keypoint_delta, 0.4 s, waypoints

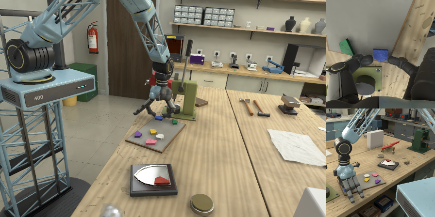R 15 486 1035, -1 100 1, -98 -1 22, 36, tips 0 -31 158, 30 123 159, 0 29 160, -30 119 162. Camera 509, 3 39 92, 100 -7 0

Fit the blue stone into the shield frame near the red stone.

R500502500495499502506500499t500504500i500502498m500496500r500506494
